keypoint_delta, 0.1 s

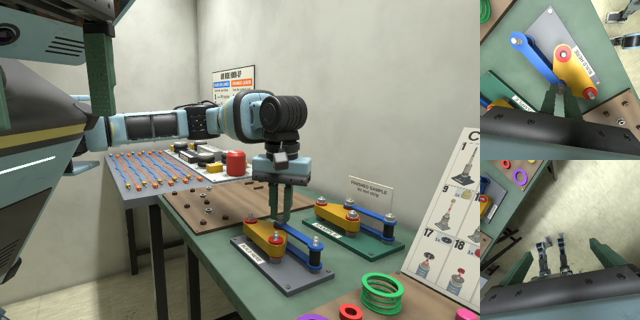R -139 7 226, 0 100 0, -10 0 -100, 110. L 83 242 566, 0 100 0, -92 0 39, 16. Base. Camera 317, 0 22 98, 100 1 0

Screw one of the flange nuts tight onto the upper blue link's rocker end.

R500500500 L500500501520500502479500498 B500500500
